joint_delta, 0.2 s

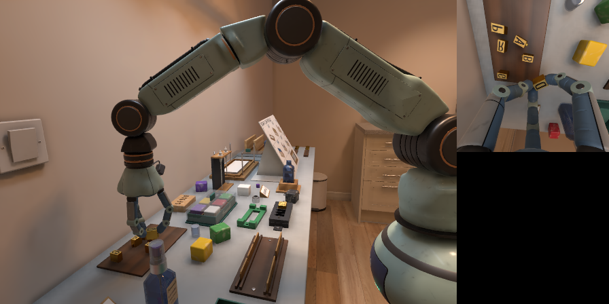R joints -21 40 74 -4 57 -136, 560 217 88, 3 1 -100, -93 36 -3, 17, tips 0 -8 146, 27 16 147, -8 4 146. Torso joints 276. Base. Camera 178 640 369, 37 -91 -20, -93 -36 -4

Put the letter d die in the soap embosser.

R519413645502395666485t500503499i492496498m503501499 B500500500
